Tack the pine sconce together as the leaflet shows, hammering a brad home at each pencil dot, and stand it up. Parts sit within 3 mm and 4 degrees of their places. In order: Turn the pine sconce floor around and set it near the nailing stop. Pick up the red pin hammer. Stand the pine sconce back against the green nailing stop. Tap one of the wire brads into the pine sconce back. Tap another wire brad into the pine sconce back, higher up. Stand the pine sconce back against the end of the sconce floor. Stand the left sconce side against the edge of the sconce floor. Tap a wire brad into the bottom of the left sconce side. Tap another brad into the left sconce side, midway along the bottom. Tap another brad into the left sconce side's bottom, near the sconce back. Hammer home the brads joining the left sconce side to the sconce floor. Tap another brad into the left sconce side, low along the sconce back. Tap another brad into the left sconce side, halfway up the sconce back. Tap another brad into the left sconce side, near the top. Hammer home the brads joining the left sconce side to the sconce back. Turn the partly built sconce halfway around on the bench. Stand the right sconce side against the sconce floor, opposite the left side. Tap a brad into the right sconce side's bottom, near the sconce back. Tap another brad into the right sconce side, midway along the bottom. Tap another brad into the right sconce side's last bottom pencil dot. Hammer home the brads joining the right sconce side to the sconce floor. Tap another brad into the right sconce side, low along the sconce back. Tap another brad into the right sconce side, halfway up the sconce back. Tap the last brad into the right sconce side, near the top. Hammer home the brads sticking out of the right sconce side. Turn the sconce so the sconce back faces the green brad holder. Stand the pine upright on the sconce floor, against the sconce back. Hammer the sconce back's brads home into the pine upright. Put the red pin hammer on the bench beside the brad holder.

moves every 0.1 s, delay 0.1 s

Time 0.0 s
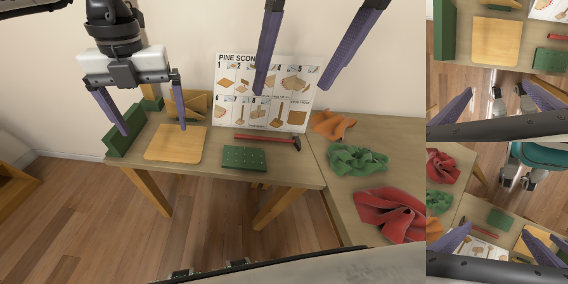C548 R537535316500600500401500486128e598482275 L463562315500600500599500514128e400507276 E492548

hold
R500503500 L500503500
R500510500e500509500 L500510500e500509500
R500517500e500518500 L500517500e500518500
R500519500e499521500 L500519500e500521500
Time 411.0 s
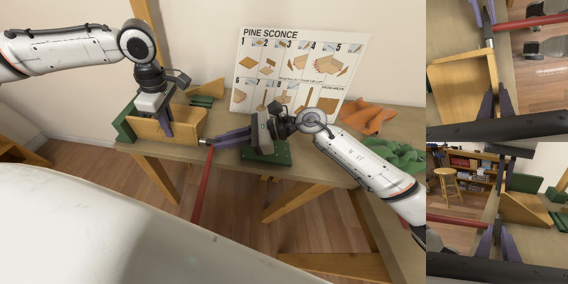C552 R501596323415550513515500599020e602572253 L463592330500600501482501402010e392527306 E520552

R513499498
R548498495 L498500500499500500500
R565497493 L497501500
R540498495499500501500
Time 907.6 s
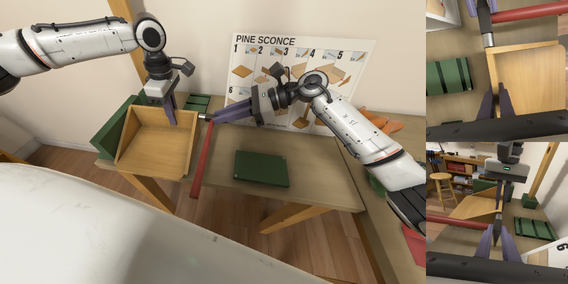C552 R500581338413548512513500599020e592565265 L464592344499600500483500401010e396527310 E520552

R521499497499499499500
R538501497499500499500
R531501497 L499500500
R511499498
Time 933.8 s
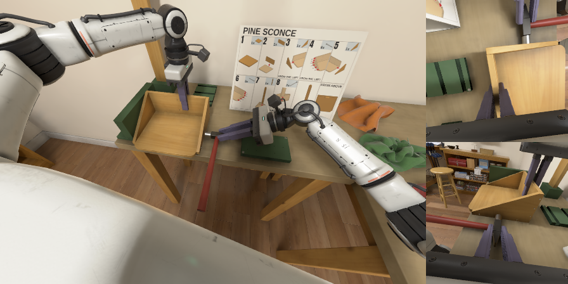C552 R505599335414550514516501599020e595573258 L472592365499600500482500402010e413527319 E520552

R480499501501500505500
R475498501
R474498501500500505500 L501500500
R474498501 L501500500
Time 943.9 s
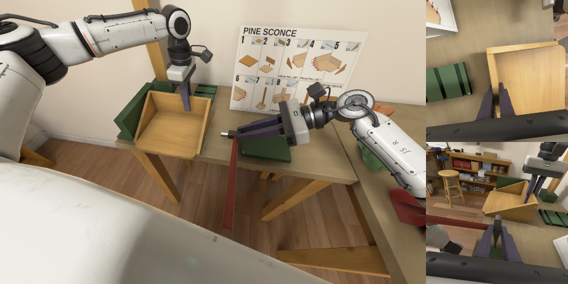C552 R521583325414550512515500599020e609567250 L476592362499600500476500403010e416527319 E520552

R537465526 L534500487500525498500
R537465527 L530500487500528498500e517497504
R538464527 L524500484500529498500
R538465526 L518500480499529499500
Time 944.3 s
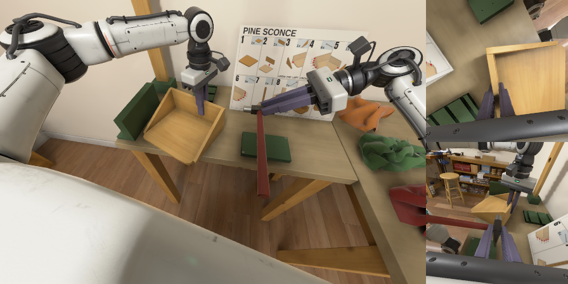C552 R538567337414550512514501599020e607556258 L491592357499600500442500418010e424527322 E520552

R528473520 L511500477499529499500
R512488510 L505500477499529499500
R502498503 L499500479499530499500
L493500481499530499500
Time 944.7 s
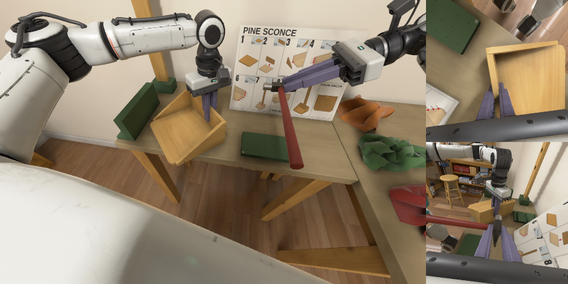C552 R549556345414550512514500599020e603544265 L496592347499600501412500452010e425527322 E520552

L485500485499530499500e480499495
L478500490499529499500
L475500496499525500500
L476500500499521500500
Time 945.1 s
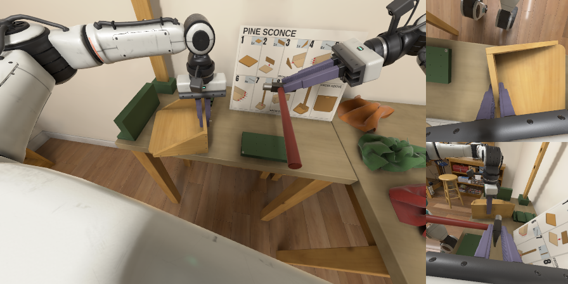C552 R549557345414550513515500599020e603545264 L490592340500600501400500496010e417527320 E520552

L481500501499514500500
L487500500499506500500
L491500501
L493500501
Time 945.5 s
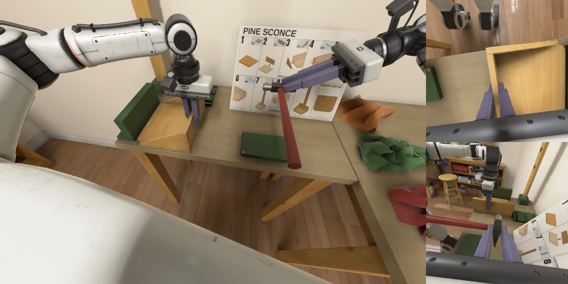C552 R549557345415550513515500599020e603545264 L482592341500600501402500518010e410528317 E520552

L495500501
L497500500
hold
hold
L498501499499500500522
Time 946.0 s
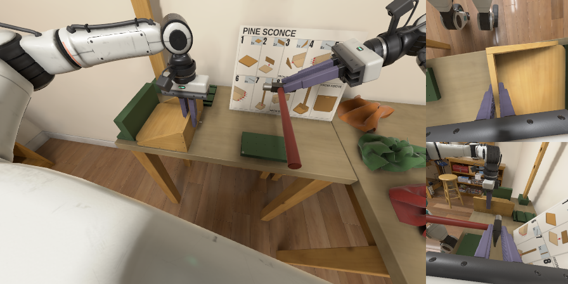C552 R549557345414550513515500599020e603545264 L480592341500600501402500518010e408529317 E520552

L499501499
hold
L499500499
hold
hold
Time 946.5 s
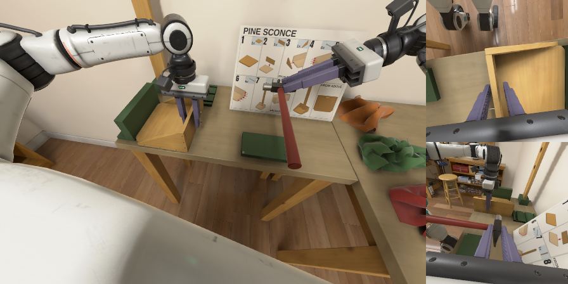C552 R549557345415550513515500599020e603545264 L480592341500600500402500518032e408529317 E520552

hold
hold
L500480500
L500460501500499500500
L498455503500496500500e504479499
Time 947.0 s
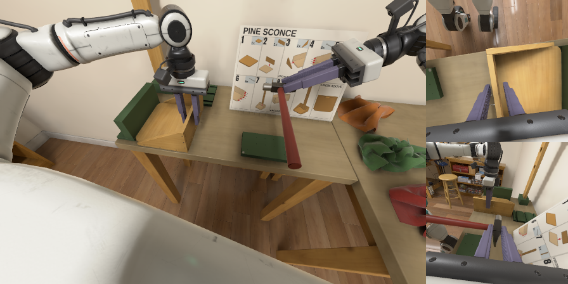C552 R549557345415550513515500599020e603545264 L480586341500600500402500518032e409528316 E520552

L495461509500490500504e502482498
L488473522500477500500e501488498
L481484534499465500508e501492499
L478489539499459500500
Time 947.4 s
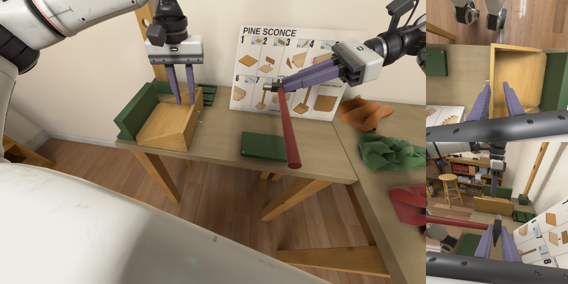C552 R549556345415550513515500599020e603545264 L476571348501600500400501492040e409520316 E520552

L477490540500458501504
L477489540501458501500
L479490538501461501500
L487494523501476501500
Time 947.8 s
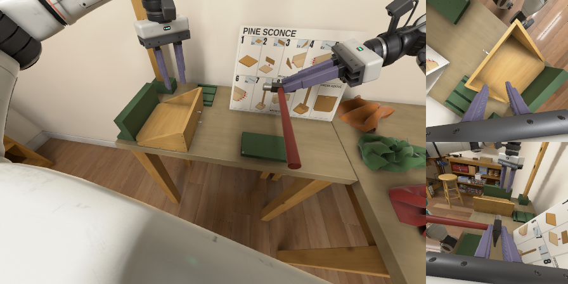C552 R549557345415550513515500599020e603545264 L466567366501600499425500434044e411518316 E520552

L496498508501492500500
hold
R500499499
hold
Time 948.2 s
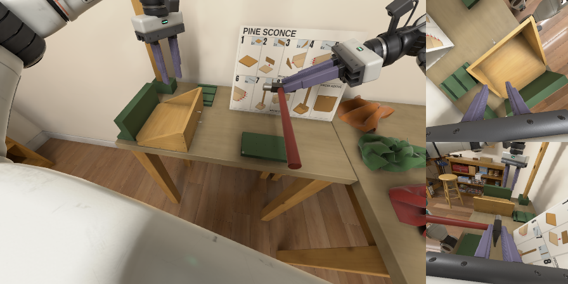C552 R549557345415550513515500599020e603545264 L464566370501600500435500424044e413518317 E520552

hold
B504500500
B517500500
R501500501499500501500 B532500500
B540500500
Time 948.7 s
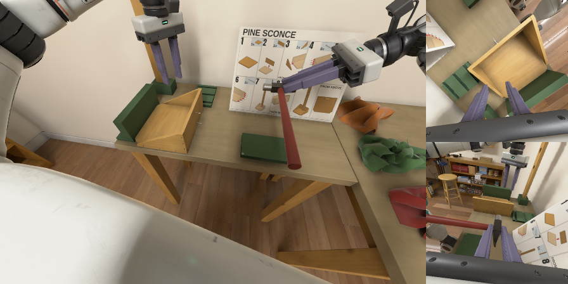C552 R549556345415550513515500599020e604545265 L464565370501600500435501424044e414518318 E520552

B538500500
B527500500
B511500500
hold
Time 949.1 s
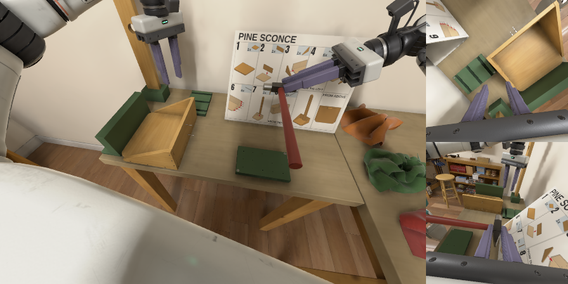C552 R549557345414550512515501599020e603545264 L464566369500600500435500424044e413518316 E520552

hold
hold
hold
hold
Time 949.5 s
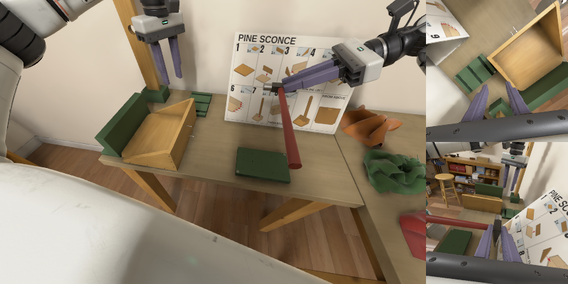C552 R549557345414550513515500599020e603545264 L464566370500600500435500424044e413518317 E520552

R499499499
hold
hold
hold
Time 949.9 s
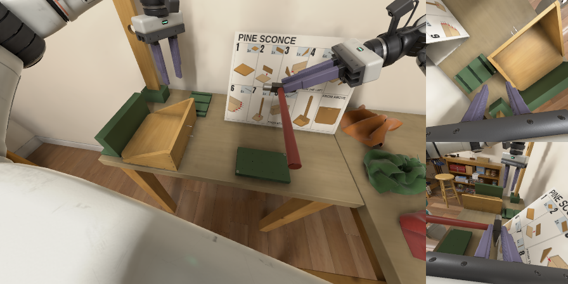C552 R549557345414550513515500599020e603545264 L464566370500600500435500424044e413518317 E520552

L493499510505492511500
L486498521510485522500
L485497524512483526500
L484497524513482526500e541485505
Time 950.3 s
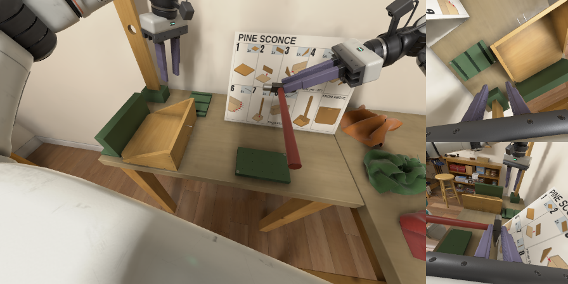C552 R549557345414550513515500599020e603545264 L460565375479597508447495415044e419516319 E520552

L482496524513482527500e547488504
L482494524513482526500e551500504
L483497523511485522500e548510503
L482501522508489517500
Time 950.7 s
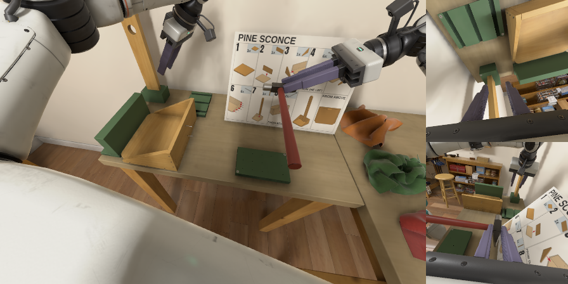C552 R549557345414550513515500599020e603545264 L453563386441580513474497403044e439512321 E520552

L481507523505494510500
L481511522
L487508514501500502500
hold
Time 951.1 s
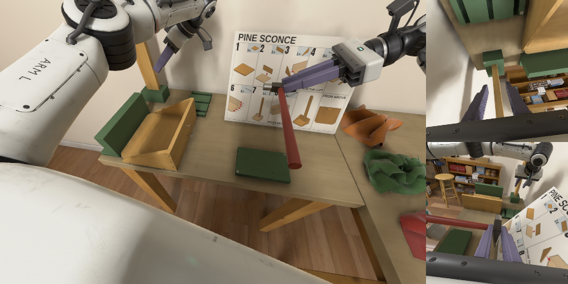C552 R549557345414550513515500599020e603545264 L445566395431571512483499401044e454520321 E520552

hold
hold
L493504501
L487508502
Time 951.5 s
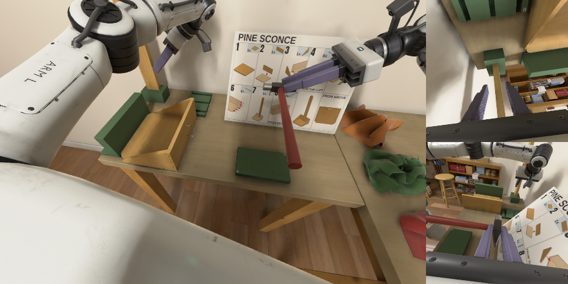C552 R549557345414550513515500599020e603545264 L444567396430570513482500402044e455521321 E520552

L484509503
L484509503
L484508502
L485508502
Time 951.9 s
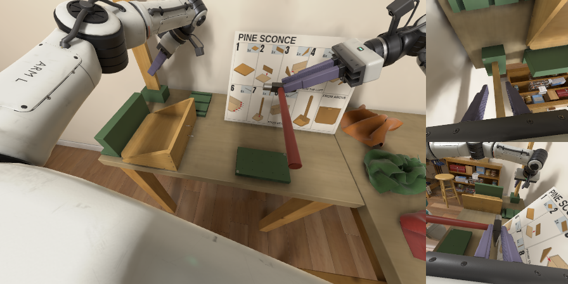C552 R549557345414550513515500599020e603545264 L437571397430570513482500402044e448522322 E520552

L490505501500500499500
hold
hold
L501499500500500500460
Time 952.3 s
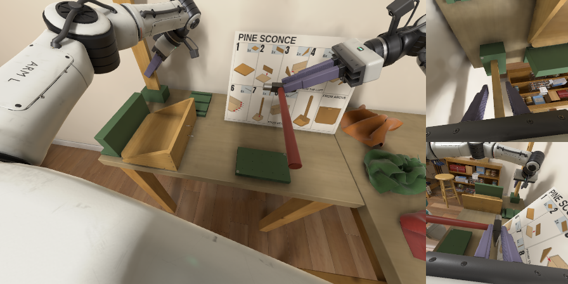C552 R549557345414550513515500599020e603545264 L434572397431571513482500402044e444522323 E520552

L500500500500500500460
L500500500500500500460
L500500500500500500464
hold
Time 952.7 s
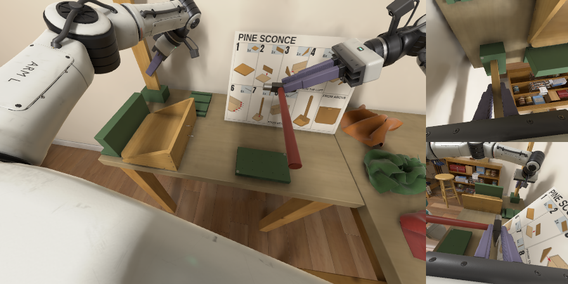C552 R549557345414550513515500599020e603545264 L434572397431571512482500402018e444522323 E520552

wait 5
L500495500
L500488500
L500479500
L501475499
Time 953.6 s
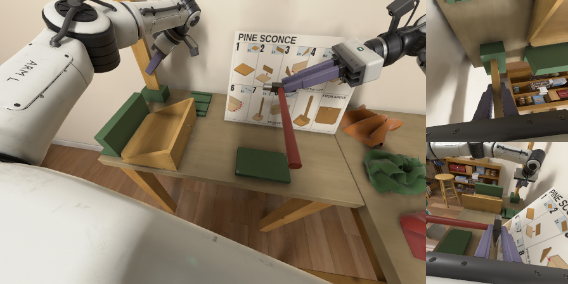C552 R549557345414550513515500599020e603545264 L434570397431571512482499402019e444521323 E520552

L502474497501502501500
L505477493500505501500e485480495
L510484487500509500500e473477494
L514490480499512499500
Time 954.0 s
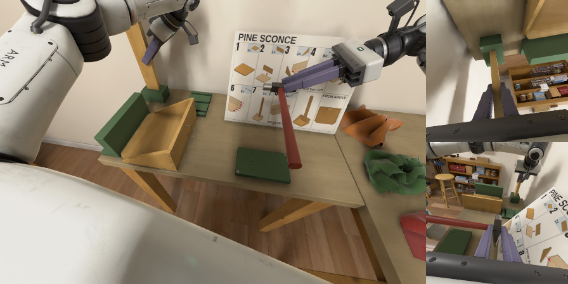C552 R549557345414550513515500599020e603545264 L435560396430570516478500402019e442515321 E520552

L514494477499514499500
L515495476499516499500
L515496475499518500500
L514497474499521500500
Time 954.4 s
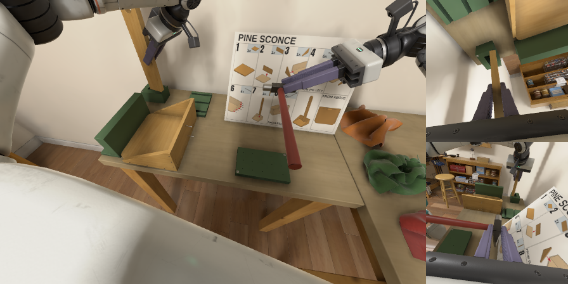C552 R549557345414550513515500599020e603545264 L441557386436570531457501410019e426508318 E520552

L513497474499523500500
L512498476499522499500
L511499478499522499500e471498486
L510499478499521500500e472499485
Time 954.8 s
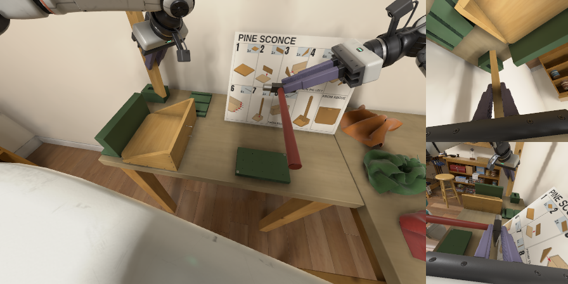C552 R549557345414550513515500599020e603545264 L447556375450570550429500429019e411506312 E520552

L510498480500519500500e476502487
L506499489500511500500
L502499497499503500500
L501500500
